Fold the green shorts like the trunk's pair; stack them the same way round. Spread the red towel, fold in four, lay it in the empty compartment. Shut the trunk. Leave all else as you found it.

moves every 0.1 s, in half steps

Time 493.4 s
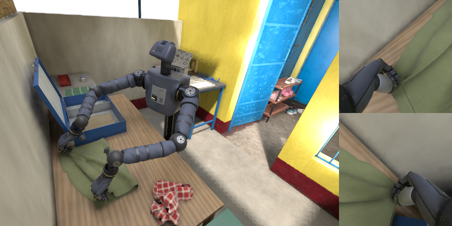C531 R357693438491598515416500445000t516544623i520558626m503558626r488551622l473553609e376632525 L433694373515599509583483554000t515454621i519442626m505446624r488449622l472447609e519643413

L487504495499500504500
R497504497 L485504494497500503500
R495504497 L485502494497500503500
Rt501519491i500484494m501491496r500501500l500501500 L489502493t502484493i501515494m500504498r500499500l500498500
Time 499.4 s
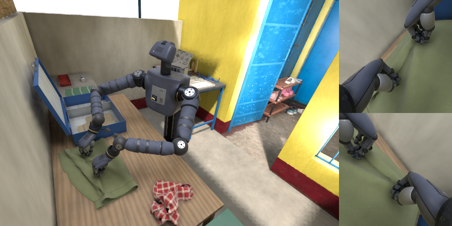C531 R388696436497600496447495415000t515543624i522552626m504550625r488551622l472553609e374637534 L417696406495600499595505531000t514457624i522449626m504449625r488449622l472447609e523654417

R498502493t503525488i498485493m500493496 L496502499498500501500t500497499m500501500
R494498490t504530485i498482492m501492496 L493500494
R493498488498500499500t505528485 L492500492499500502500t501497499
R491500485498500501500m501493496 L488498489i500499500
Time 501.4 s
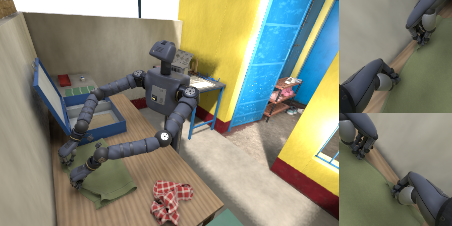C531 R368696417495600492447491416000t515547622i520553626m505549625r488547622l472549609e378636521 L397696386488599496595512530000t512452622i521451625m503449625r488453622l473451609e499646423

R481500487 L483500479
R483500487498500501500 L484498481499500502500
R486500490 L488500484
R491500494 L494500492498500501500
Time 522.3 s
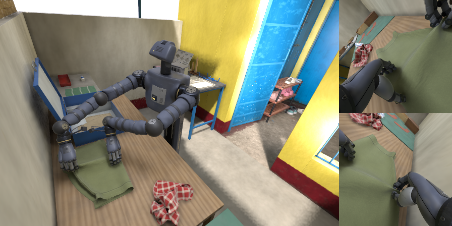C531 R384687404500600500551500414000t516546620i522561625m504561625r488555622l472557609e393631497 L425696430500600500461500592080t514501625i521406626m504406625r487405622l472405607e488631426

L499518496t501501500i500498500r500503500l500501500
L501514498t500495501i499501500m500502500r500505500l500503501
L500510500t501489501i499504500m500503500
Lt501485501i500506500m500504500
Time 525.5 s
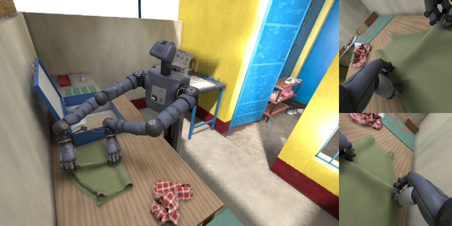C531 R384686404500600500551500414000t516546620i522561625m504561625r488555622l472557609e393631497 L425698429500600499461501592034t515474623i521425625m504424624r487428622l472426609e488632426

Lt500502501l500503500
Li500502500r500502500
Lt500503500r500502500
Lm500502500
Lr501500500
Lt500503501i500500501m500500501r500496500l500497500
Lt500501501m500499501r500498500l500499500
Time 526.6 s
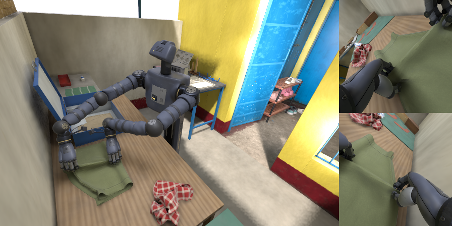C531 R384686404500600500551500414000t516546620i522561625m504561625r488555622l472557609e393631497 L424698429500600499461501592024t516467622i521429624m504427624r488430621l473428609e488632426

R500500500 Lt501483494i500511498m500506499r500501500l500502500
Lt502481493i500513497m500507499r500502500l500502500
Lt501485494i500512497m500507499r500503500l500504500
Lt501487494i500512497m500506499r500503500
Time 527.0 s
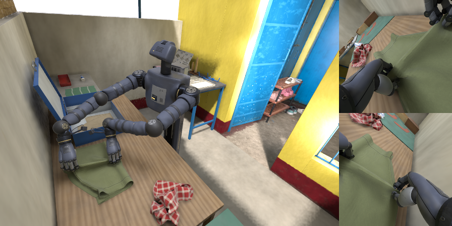C531 R384686404500600500551500414000t516546620i522561625m504561625r488555622l472557609e393631498 L425698429500600499461501592008t517456619i521434624m504432623r488433621l473431609e488632426

Lt501486494i500513497m500507499r500503500l500504500
Li499514497r500503500
Lt501485494i499514496m500507499r500503500l500502500
Lt501485493i499515496m500508499r500503500l500502500
Lt501484492i500515495m500508498r500503500l500502500
Lt501483492i500516495r500503500l500502500
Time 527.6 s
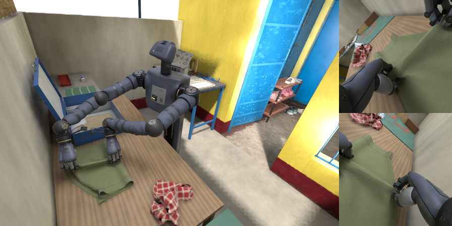C531 R384686404500600500551500414000t516546620i522561625m504561625r488555622l472557609e393631498 L425698429500600499461501592005t517455620i521436625m504435624r488437622l473436609e488632426

Lm501508498l500502500
hold
Li499516495r500503500
Lt501482491m500508497l500501500
hold
Li500517494m500508497r500502499
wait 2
R498510499
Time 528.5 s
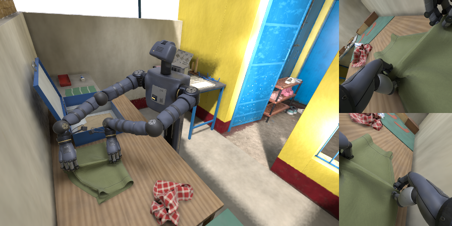C531 R384686404500600500551500414000t516546620i522561625m504561625r488555622l472557609e393631498 L425698429500600499461501592004t518455620i522436625m504436624r487439622l472438609e488632426

R499520498
R499528498
R499532498
R501532498
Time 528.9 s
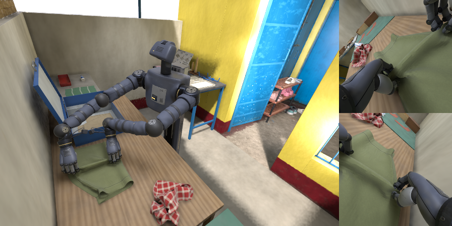C531 R384692404500600500551500414000t516546620i522561625m504561625r488555622l472557609e395633496 L425698429500600499461501592004t518455620i522436625m504436624r487439622l472438609e488632426

R501528498
R496522499
R498516499t502517492i498483494
R498510499t502514494i498485495m500492497
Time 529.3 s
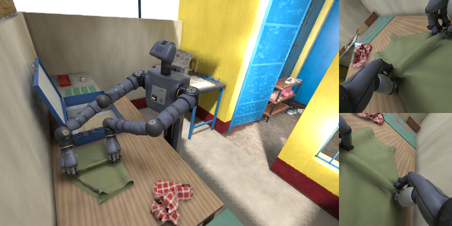C531 R384696404500600500551500414000t516546620i521561625m504561625r488555622l472557609e397635494 L425698429500600499461501592004t518455620i522436625m504436624r487439622l472438609e488632426

R498508499t502512495i499486495
Rt501507497i500489496m500494497r500501500l500501500
Rt500494502i500497499m500499499r500505500l500506500
Rt499486504i500501500m500501500r500508500l500508500
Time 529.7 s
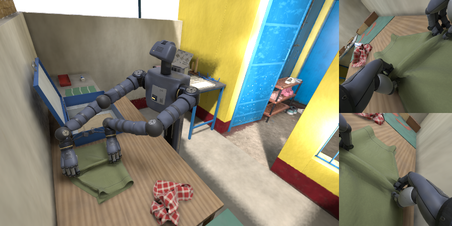C531 R384696404500600500551500414003t516543622i521560625m504561625r488558622l472560609e398635494 L425698429500600499461501592004t518455620i522436625m504436624r487439622l472438609e488632426

Rt499485503i500502500m500502500
Rt499487502i500503500
Rt500495501
Rt500499500
Rt500499500i500503500m500503500r500503500l500503500
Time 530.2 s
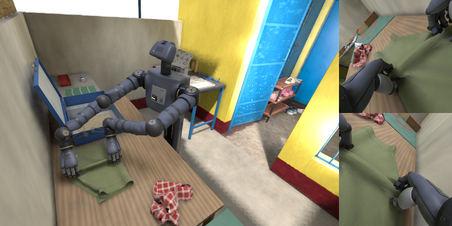C531 R384697404500600500551500414018t515530624i521563625m504563625r488564622l472565609e398635494 L425698429500600499461501592004t518455620i522436625m504436624r487439622l472438609e488632426

hold
hold
hold
Rt500496500i500503500m500504500r500503500l500503500
hold
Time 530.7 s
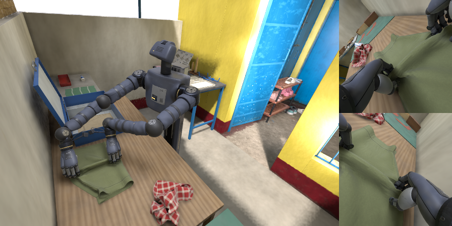C531 R384697404500600500551500414023t515528624i521566625m504566625r487567622l472568609e398635494 L425698429500600499461501592004t518455620i522436625m504436624r487439622l472438609e488632426

R500502500
Rl500501500
Rt500497500i500503500m500503500r500503500l500504500
R498502499
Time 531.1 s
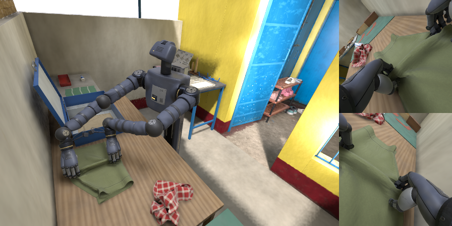C531 R384697404500600500551500414030t514524624i521569625m504569625r487570622l472572609e398635494 L425698429500600499461501592004t518455620i522436625m504436624r487439622l472438609e488632426

hold
hold
Rt501497500i500504500m500503500r500503500l500503500
hold
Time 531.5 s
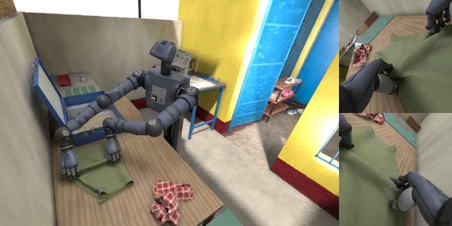C531 R384697404500600500551500414036t515521624i521573625m504573625r487573622l472576609e398635494 L425698429500600499461501592004t518455620i522436625m504436624r487439622l472438609e488632426

hold
hold
Rt500496500i500503500m500503500r500503500l500503500
hold
hold
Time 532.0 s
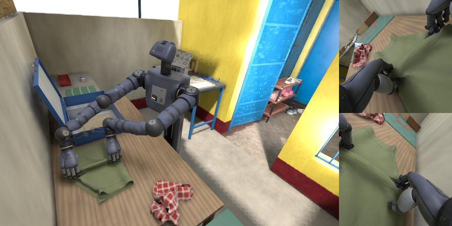C531 R384697404500600500551500414045t515517624i521577625m504577625r487577622l472579609e398635494 L425698429500600499461501592004t518455620i522436625m504436624r487439622l472438609e488632426

hold
Rt500497500i500503500m500504500r500504500l500503500
Rt500497500
hold
hold
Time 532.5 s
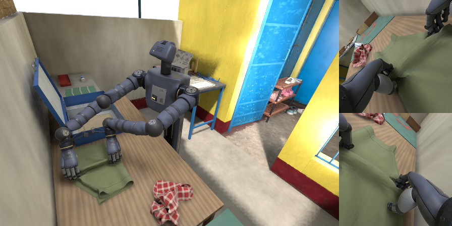C531 R384697404500600500551500414051t515514624i521579625m504580625r487581622l472582609e398635494 L425698429500600499461501592004t518455620i522436625m504436624r487439622l472438609e488632426

Rt500496500i500504500m500503500r500503500l501503500
hold
Rl500502500
hold
Rt500497500i500503500m500503500r500503500l500500501
hold
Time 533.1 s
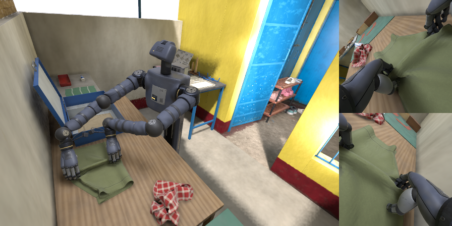C531 R384697404500600500551500414058t515510624i521583625m504583625r487584622l472585609e398635494 L425698429500600499461501592004t518455620i522436625m504436624r487439622l472438609e488632426

Rl501501500
Rl500503499
Rt500496500i500504500m500503500r500503500l500502500
R498502499
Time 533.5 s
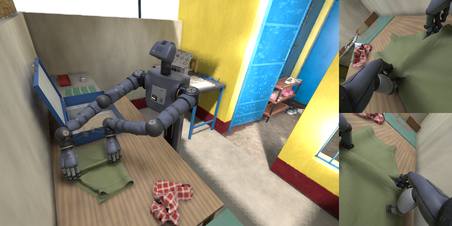C531 R384697404500600500551500414063t515508624i521586625m504586625r487587622l473588609e398635494 L425698429500600499461501592004t518455620i522436625m504436624r487439622l472438609e488632426

Rl501500500
Rl500503499
Rt500497500i500503500m500504500r500503500l499506498
hold
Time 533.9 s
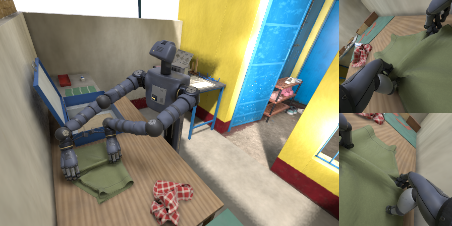C531 R384697404500600500551500414068t515505624i521588625m504588625r487589622l473590609e398635494 L425698429500600499461501592004t518455620i522436625m504436624r487439622l472438609e488632426

R500502500l500502499
hold
Rt500496500i499504500m500503500r500503500l500503499
Rl500502499
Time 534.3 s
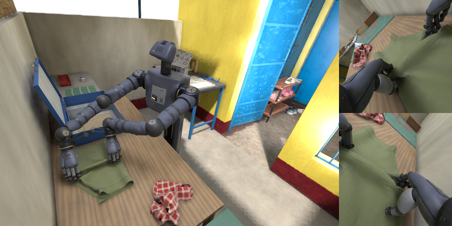C531 R384697404500600500551500414077t515501624i521593625m504593625r487593622l472595607e398635494 L425698429500600499461501592004t518455620i522436625m504436624r487439622l472438609e488632426

Rl500502499
Ri500501500
Rl500501500
R498504499
R498506499i500501500
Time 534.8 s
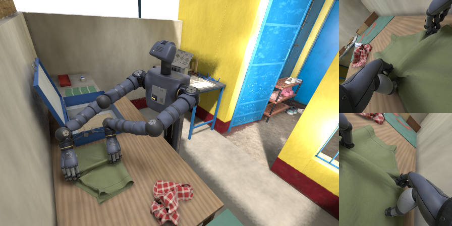C531 R384697404500600500551500414080t515499624i521594625m504594625r487594622l472596607e398635494 L425698429500600499461501592004t518455620i522436625m504436624r487439622l472438609e488632426

R501508498
R501508498
R500510500
R500512500t501501500m500501501
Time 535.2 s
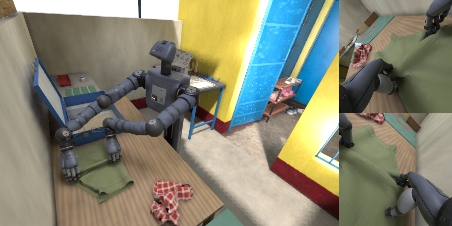C531 R384698404500600500551500414080t515499624i521594626m504594625r487594622l472596607e398636494 L425698429500600499461501592004t518455620i522436625m504436624r487439622l472438609e488632426

hold
hold
Rt500504501i500499500m500499500r500495500l500495502
Rt501512501i500495501m500497500
Rt501519501i500491501m500495500
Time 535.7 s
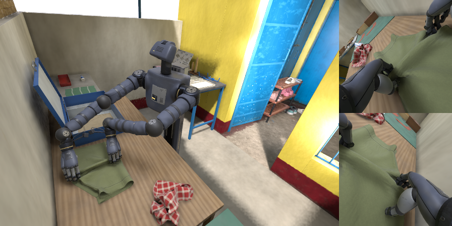C531 R384698404500600499551499414075t515502625i521592626m504592625r487590622l472592608e398636494 L425698429500600499461501592004t518455620i522436625m504436624r487439622l472438609e488632426

Rt501519500m500495500r500498500
R498512499t501526498i499487500m500493500r500498500l500498501
Rt501520497i499488499m500493499r500496500l500496501
Rt501515497i500488498m500492499r500492500l500492500
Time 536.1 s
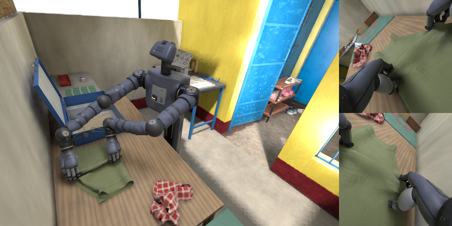C531 R384698404500600500551500414046t515523624i521583626m504585625r487587622l472588609e399635493 L425698429500600499461501592004t518455620i522436625m504436624r487439622l472438609e488632426

Ri500489499m500491500r500487500l500488500
Rt500501500m500493500r500488500l500489499
Rt500498501i500494500r500492500l499496500
Rt500494501i500499500m500500501r500499500l500501500
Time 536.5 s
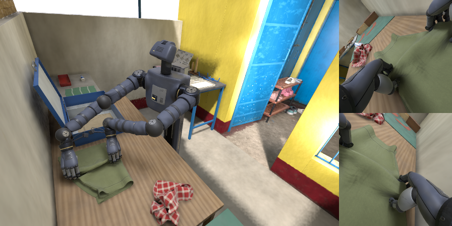C531 R384698403500600499551499414034t516527623i521576625m504576624r487573622l472576610e399635493 L425698429500600499461501592004t518455620i522436625m504436624r487439622l472438609e488632426

Rt500487502i500505501m500506501r500507500l500507500
Rt499483501i500509500m500509500r500512500l501509500
R499512502t499484501i500509500m500509500l501506500
Rt500486500i500508500m500507500l500504500
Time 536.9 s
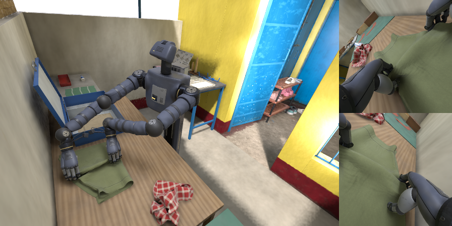C531 R384698403500600499551499414056t515513624i521583625m504584625r487585622l473585610e399635493 L425698429500600499461501592004t518455620i522436625m504436624r487439622l472438609e488632426

Rt500489500i500505500l500503499
R498512501t501491500i500504500
Rt500499500i500499500m500498501r500498500l500499500
Rt501509500i500497500m500499500r500495500l500495500
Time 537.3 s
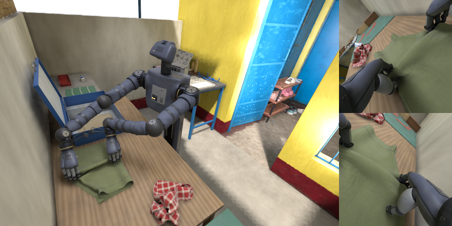C531 R384698403500600500551500414064t515506624i521585625m504586625r487584622l473586609e399635493 L425698429500600499461501592004t518455620i522436625m504436624r487439622l472438609e488632426

Rt501519499i500492500m500496500
Rt502528496i500488499m500494499
Rt502529494i500485498m500492499r500498500l500498500
Rt501519496i500487498m500493499r500494500l500495500
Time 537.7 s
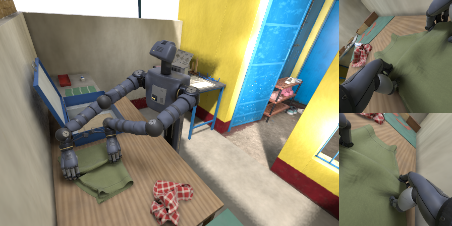C531 R384698403500600499551499414027t516534620i521575624m504578624r487580622l473581609e399635493 L425698429500600499461501592004t518455620i522436625m504436624r487439622l472438609e488632426

Rt500504500i500492499m500495500r500492500l500492500
Rt499496503i500495501m500496501r500492500l500492500
R498510501t499494502i500497501m500498501l500496500
R498510501t499490502i500501501m500501501r500501500l500501500
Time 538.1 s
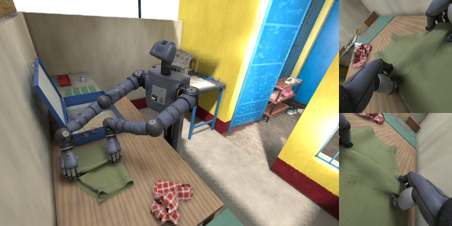C531 R384698403500600499551499414025t516533622i521571625m504573625r487571622l473573609e399635493 L425698429500600499461501592004t518455620i522436625m504436624r487439622l472438609e488632426

Rt499485502i500505500m500504500r500506500l500506500
Rt500484502i500507501m500505501r500507500l500507500
Rt500486502i500507501
Rt500487501i500506501m500503501
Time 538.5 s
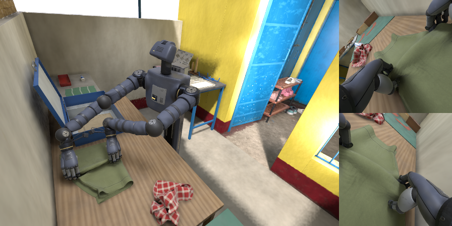C531 R384698403500600499551499414043t515519624i521576625m504578625r487578622l472580609e399635493 L425698429500600499461501592004t518455620i522436625m504436624r487439622l472438609e488632426

Ri500505500
Rt500491500i500505500
Rt500503500i500499500m500499500r500493500l500493500
Rt501511499i500494499m500497499
